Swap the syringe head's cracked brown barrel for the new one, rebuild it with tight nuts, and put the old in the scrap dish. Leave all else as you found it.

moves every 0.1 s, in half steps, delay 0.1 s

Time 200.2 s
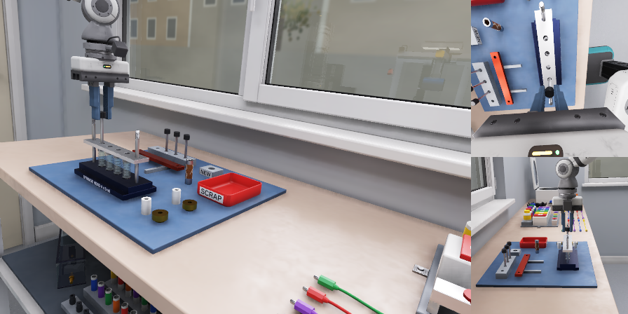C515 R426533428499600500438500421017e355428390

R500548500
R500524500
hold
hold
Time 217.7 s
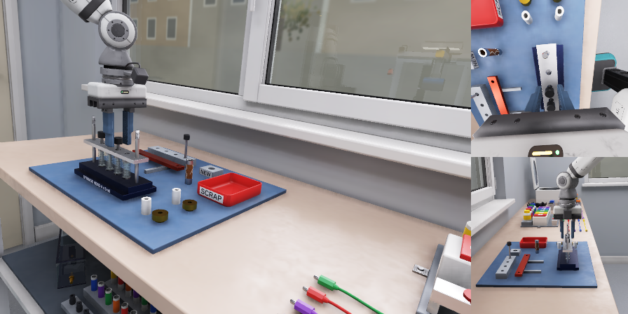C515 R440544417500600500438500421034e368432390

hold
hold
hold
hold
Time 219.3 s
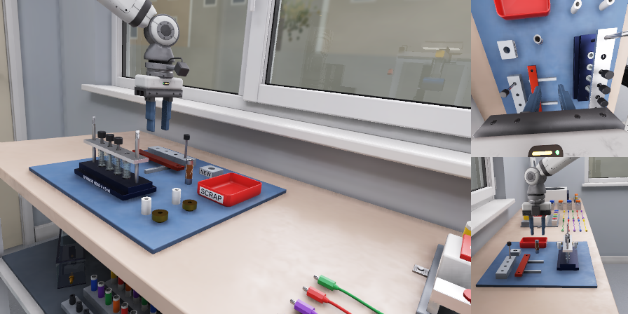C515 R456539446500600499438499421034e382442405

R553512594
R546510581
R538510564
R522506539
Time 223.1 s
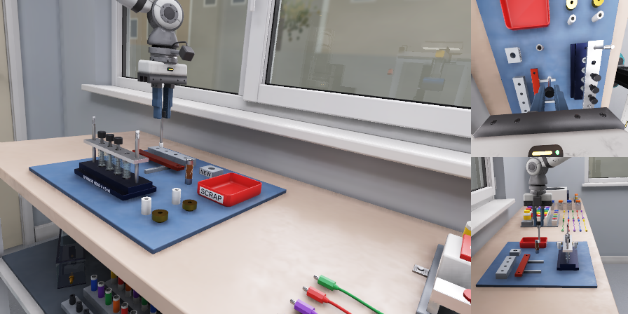C515 R457529438500600500438500421017e378438399

R456470396
R462474407
R471478425
R485486457
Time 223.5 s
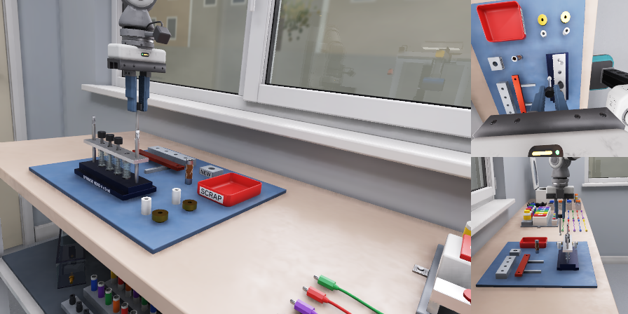C515 R448523417500600501438501421017e366431389

hold
hold
hold
R500500500
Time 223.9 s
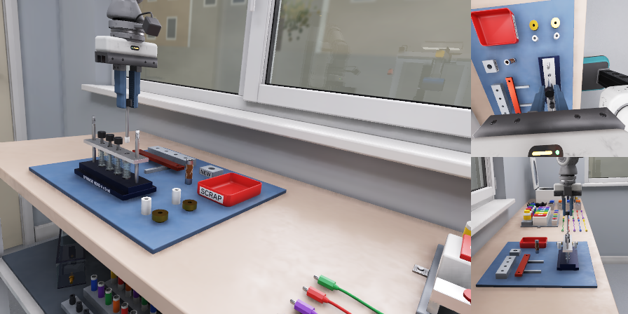C515 R446522412500600500438500421017e363430386

R498510499
R498528499
R500538500
R502534501
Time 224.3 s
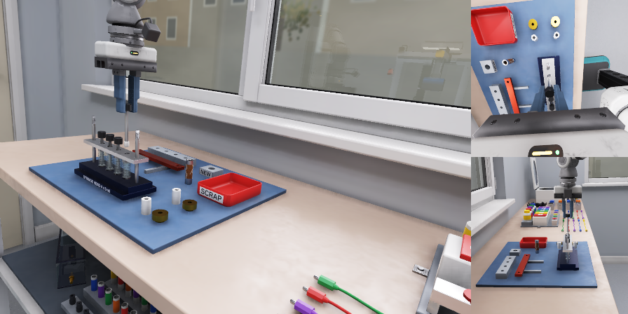C515 R446525412500600500438500421017e364430387

R500534500
R500546500
R500560500
R500570500
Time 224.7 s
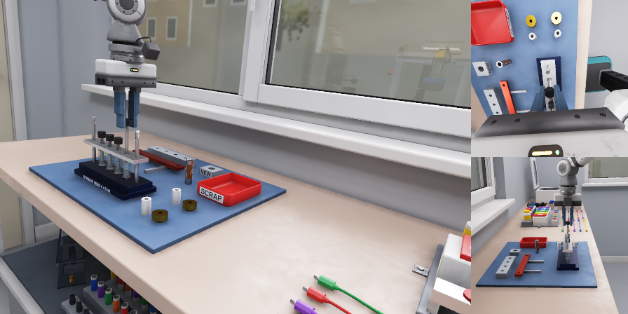C515 R446534412500600500438500421017e367431388

R500558500
R500536500
R500512500
hold
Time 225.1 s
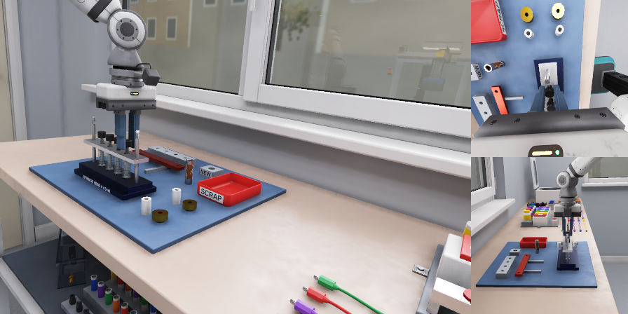C515 R446544412500600500438500421017e372433389

hold
hold
R500500500500500500517
hold
hold
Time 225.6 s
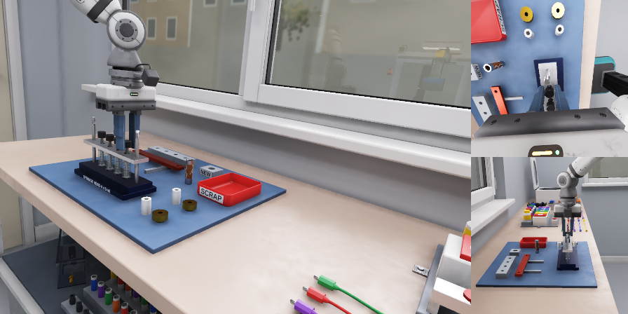C515 R446544412500600500438500421024e372433389

hold
hold
hold
hold
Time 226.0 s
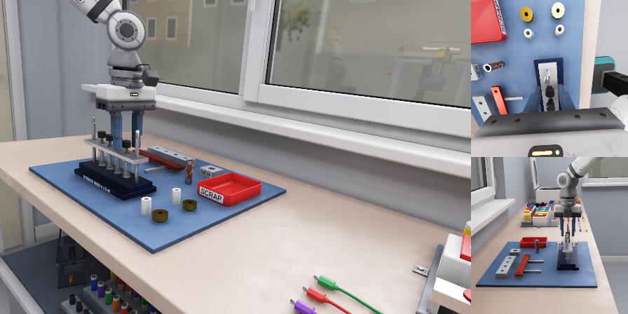C515 R446544412500600500438500421034e372434389

hold
R500478500
R503456499
R519432493
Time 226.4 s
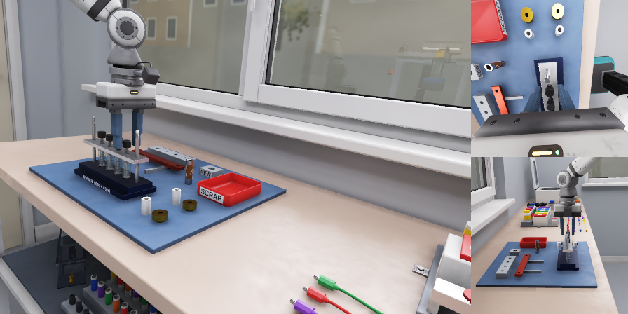C515 R446541412500600500438500421034e371433389

R538426485
R567454476
R582498470
R582550472
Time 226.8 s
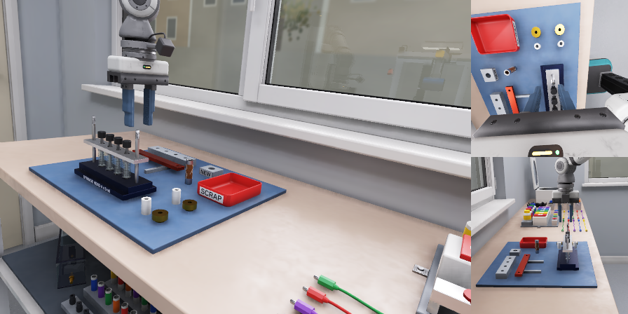C515 R455530408500600500438500421034e371433387

R568582477
R557598478
R554600479
R549588481
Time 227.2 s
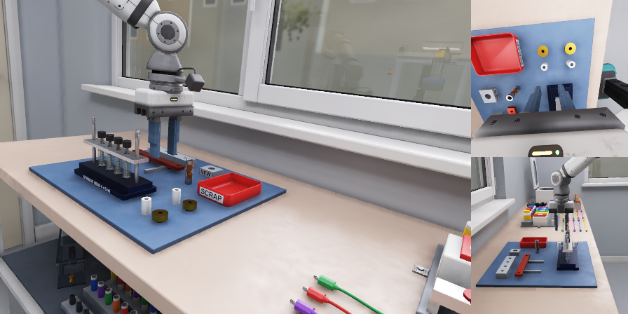C515 R469546404499600500438500421034e387442388

R539568487
R523538493
R508514497
hold
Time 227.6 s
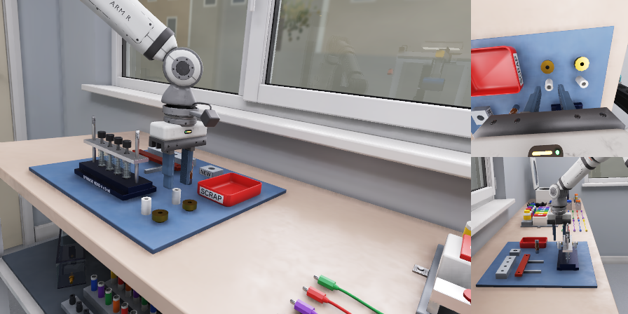C515 R476558401499600500438500421034e398450388

hold
R500500500
R499516502
R499544502
R499556502
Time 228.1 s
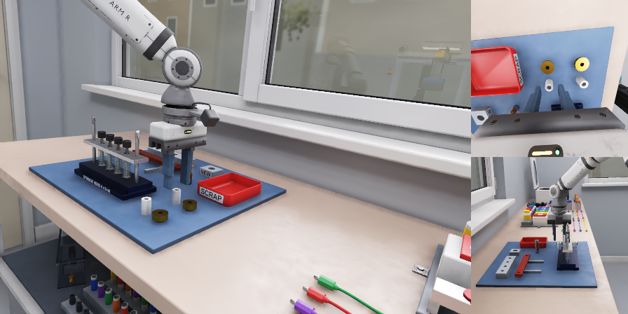C515 R476559401500600500438500421034e398450388

R500538500
R500512500
hold
hold
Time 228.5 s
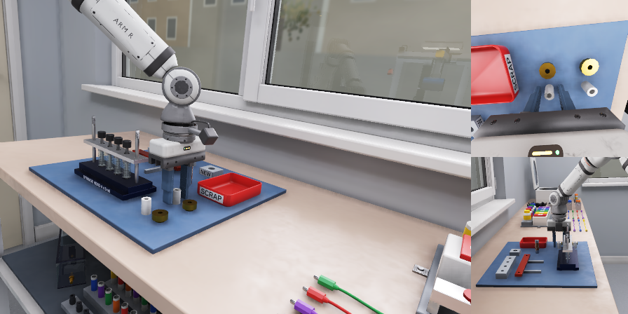C515 R476566401500600500438500421034e401453389

R500500500500500500478
hold
hold
hold
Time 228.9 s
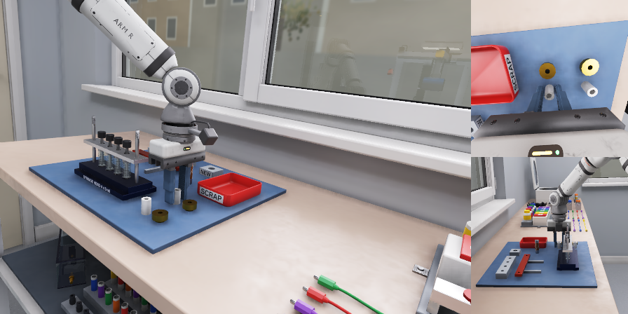C515 R476566401500600500438500421020e401453389

hold
hold
R500500500500500500494
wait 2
R493470501
R486440502
R471414504
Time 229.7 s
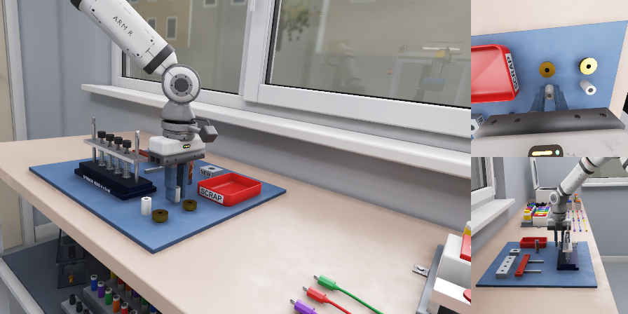C515 R475563402500600500438500421017e400452389

R459408507
R451404510
R446404512
R447404510
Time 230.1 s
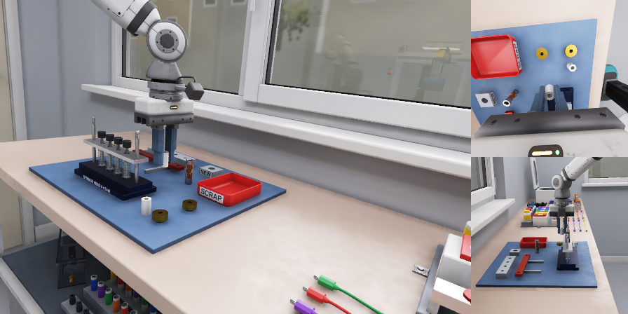C515 R467545403500600500438500421017e388442388

R448408511
R448432511
R451462510
R468486507
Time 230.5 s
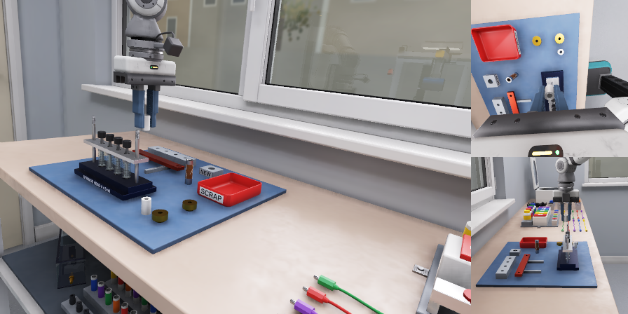C515 R456529405500600500438500421017e374434386

hold
hold
R500500500
hold
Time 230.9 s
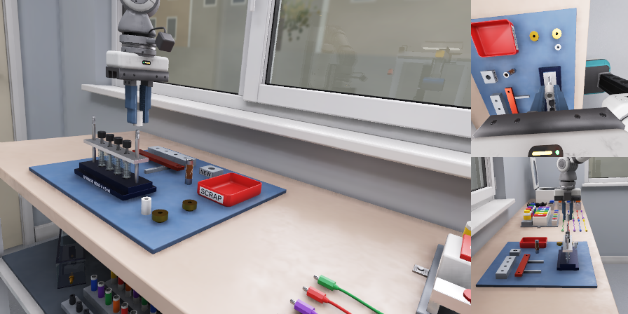C515 R454528406500600500438500421017e370433386

R500502500
R500508500
R500514500
R500518500
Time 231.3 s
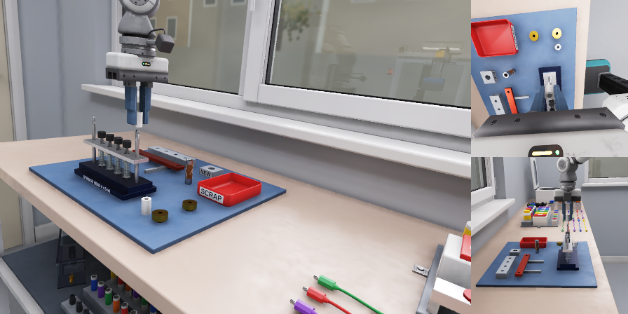C515 R454529406500600500438500421017e370433386

R500516500
hold
hold
hold
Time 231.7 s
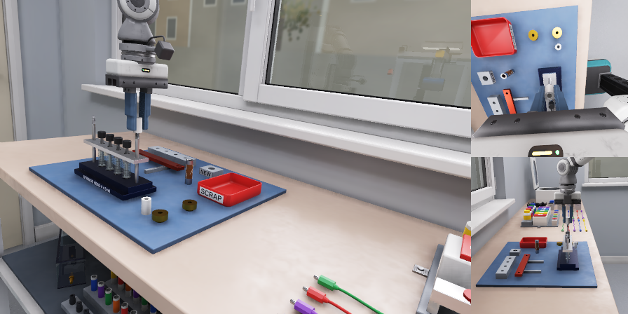C515 R453531406500600500438500421017e371433386

R501518498
R501532498
R500528500
hold
R500500500
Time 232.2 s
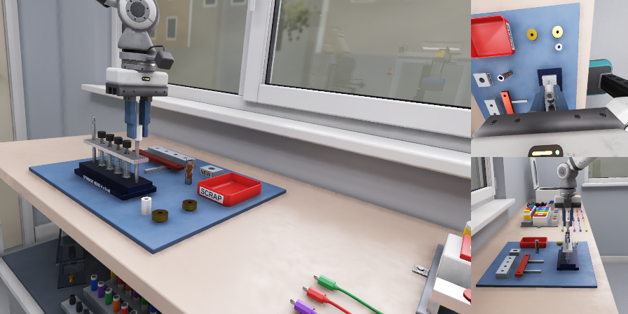C515 R454536406500600500438500421017e373434387

R500500500
hold
hold
R500530500
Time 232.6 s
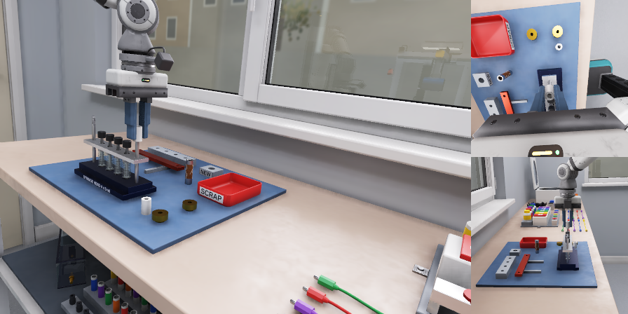C515 R454536406500600500438500421017e373434387

R500556500
R500554500
R500526500
R500506500
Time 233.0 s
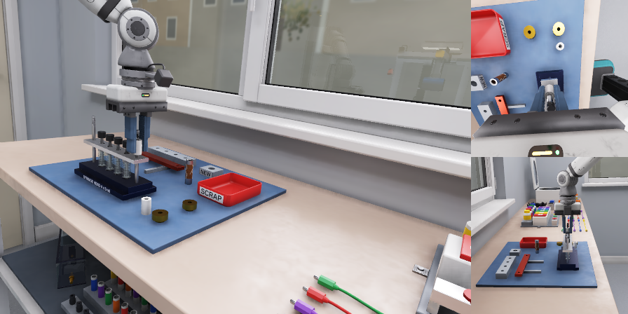C515 R454544406499600500438500421017e377436388

hold
hold
hold
R500500500500500500517
hold
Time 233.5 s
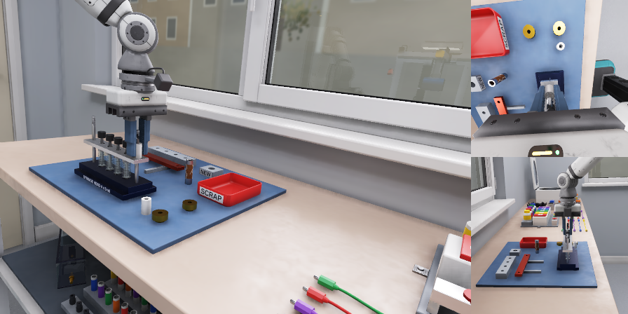C515 R454545406500600500438500421017e377436388

hold
hold
hold
hold
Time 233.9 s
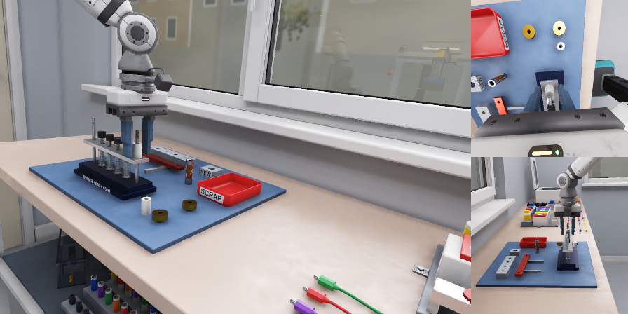C515 R454545406500600500438500421034e377436388

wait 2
R500474500
R500448500
R498428499
R500432496
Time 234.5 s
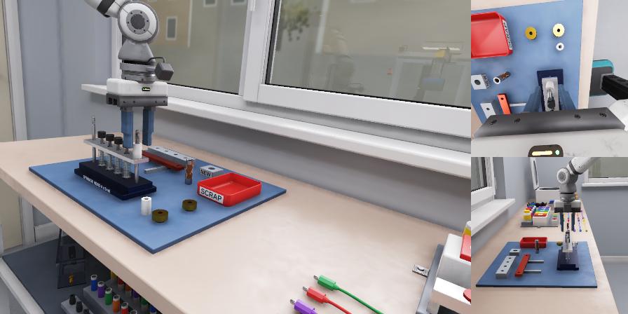C515 R454538406500600500438500421034e375435387

R511456481
R520488463
R527538451
R530578446
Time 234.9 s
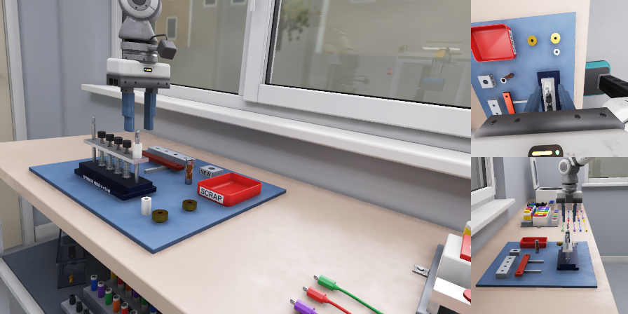C515 R456532401500600500438500421034e372433385

R530602446
R530602446
R525586452
R519568460
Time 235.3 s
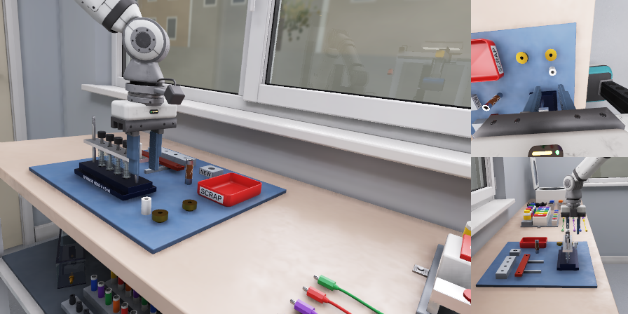C515 R462551391499600500438500421034e384439383

R511540476
hold
hold
hold
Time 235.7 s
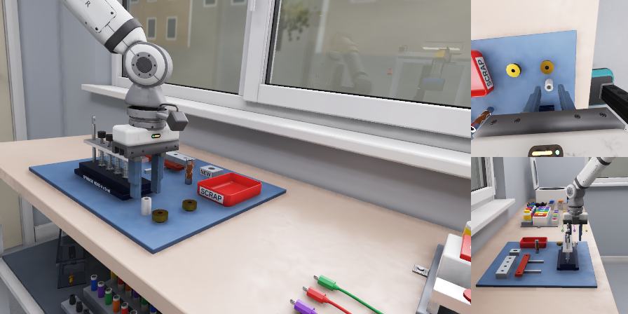C515 R464558386500600500438500421034e390443381

hold
R502530501
R502556501
R500554500
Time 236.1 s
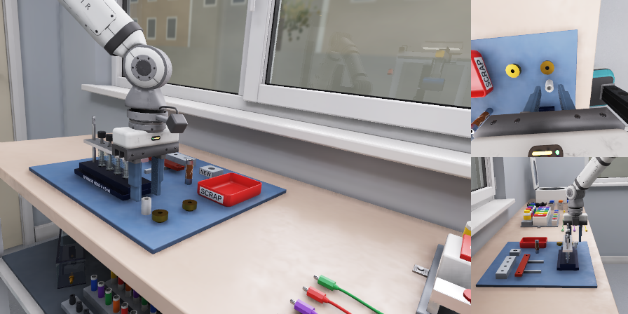C515 R464561387500600500438500421034e391444381

R500524500
hold
R500500500
R500500500500500500478
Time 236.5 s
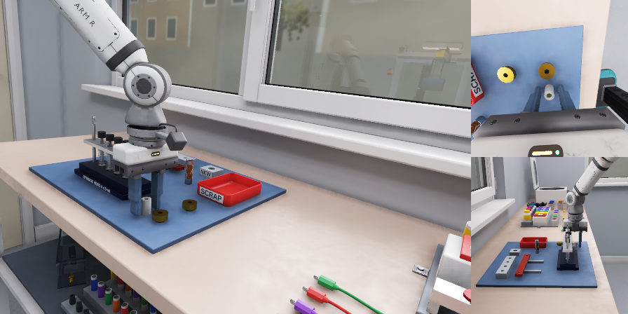C515 R464566387500600500438500421034e394446381

hold
hold
hold
hold
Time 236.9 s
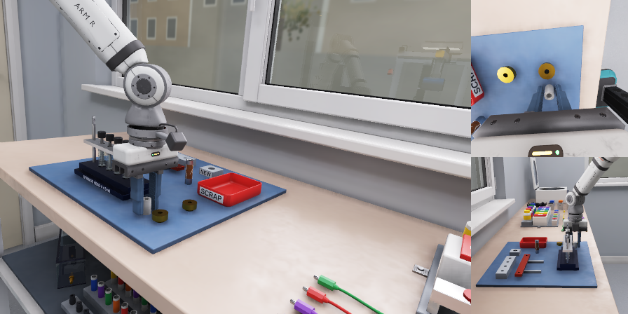C515 R464566387500600500438500421020e394446381

hold
hold
R500500500500500500494
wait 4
R500496500
R499486502
R495452506
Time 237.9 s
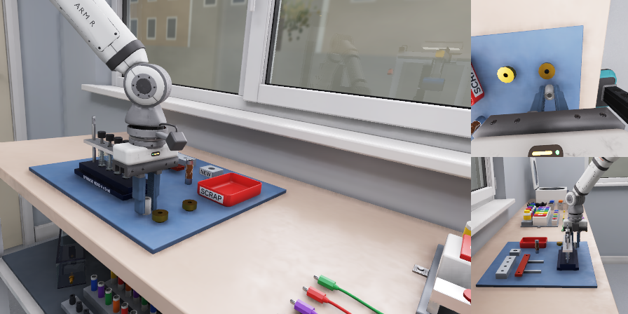C515 R464566387500600500438500421017e394446381

R488418512
R476396524
R464394534
R458394542
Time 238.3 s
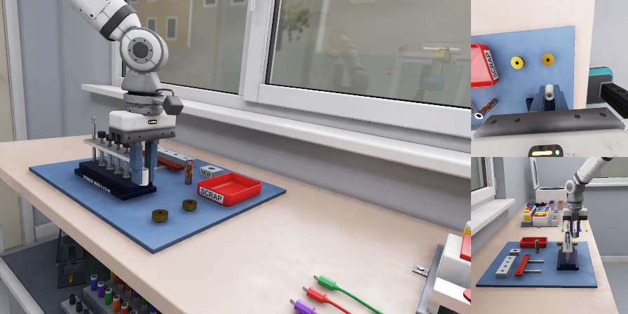C515 R461550390500600500438500421017e386440382

R456394546
R449406553
R439422564
R427450576
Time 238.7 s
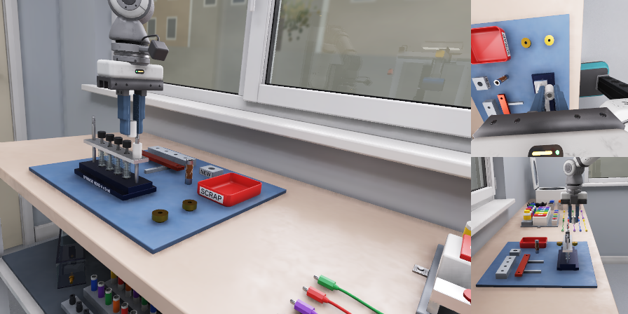C515 R451530400500600500438500421017e370432384

R419474583
R414488588
R414490590
R414490588
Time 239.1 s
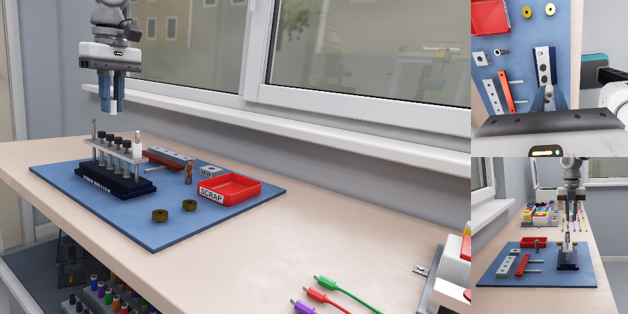C515 R435524416500600499438500421017e357428386

R420496586
R435514569
R456530548
R478528523
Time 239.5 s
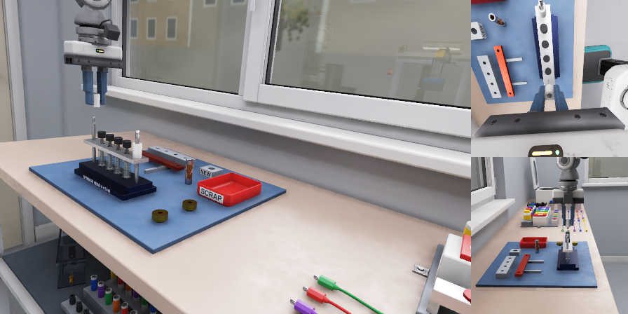C515 R420525432500600499438500421017e349426387

hold
hold
hold
R503506499
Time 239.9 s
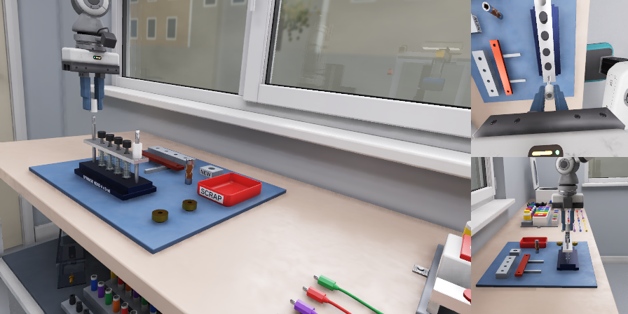C515 R419528433500600500438500421017e349427388

R503510499
R500516500
R500518500
R500514500
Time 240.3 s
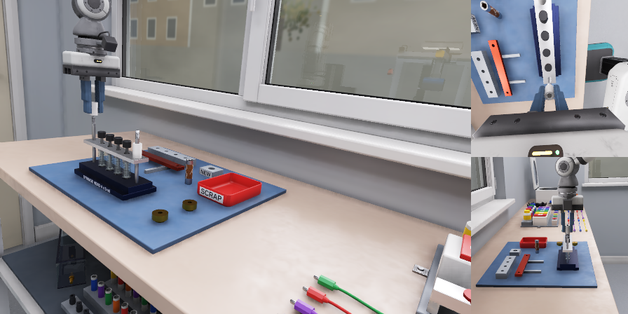C515 R419530433500600500438500421017e350427389

hold
hold
hold
R500516500
R500532500
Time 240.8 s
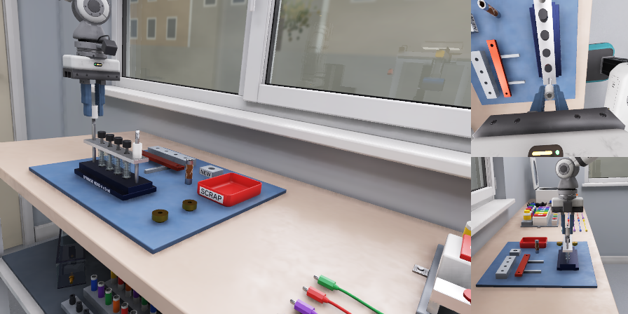C515 R419531433500600500438500421017e351427389

R500528500
R500512500
hold
hold
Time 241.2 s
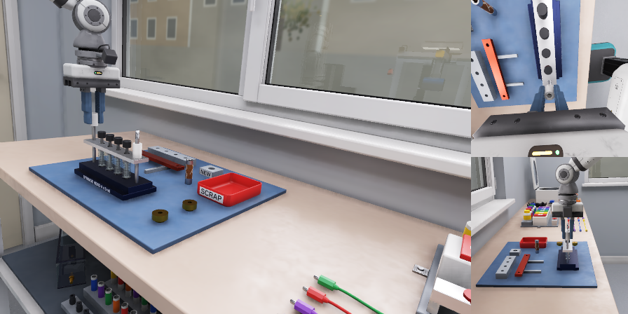C515 R419536433500600500438500421017e353428391

hold
R500530500
R500556500
R500554500
R502526501
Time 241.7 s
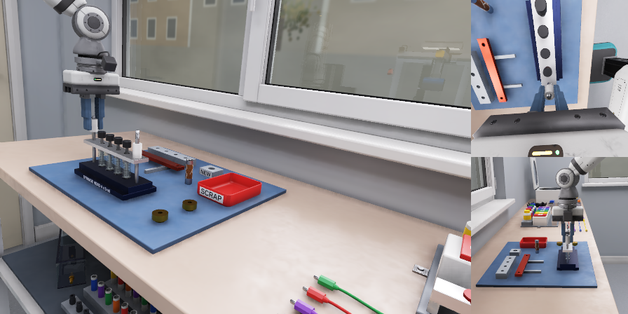C515 R419541433500600500438500421017e355428392

R500506500
hold
hold
R500498500500500500517
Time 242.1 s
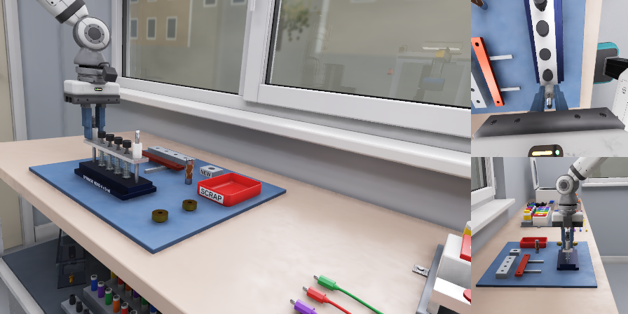C515 R419545433500600500438500421017e357429393

hold
R500500500
hold
hold
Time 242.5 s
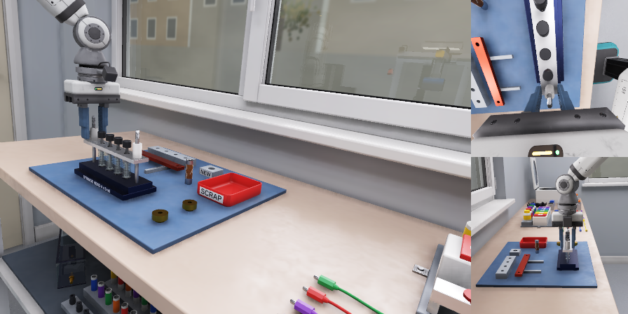C515 R419545433500600500438500421034e357429393

hold
R500474500
R500448500
R498430499
R501432503500500500510
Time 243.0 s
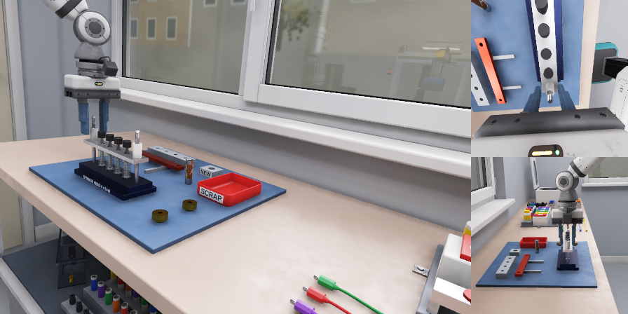C515 R419540433500600500438500421034e355428392

R519448520
R539474540
R554512554
R560542561
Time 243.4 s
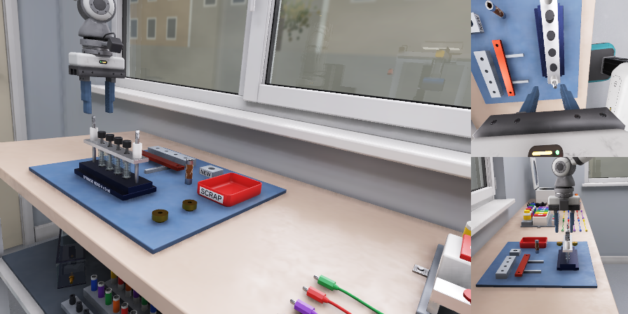C515 R422530437500600500438500421044e354428392

R561560559
R559568559
R555570557
R555570557
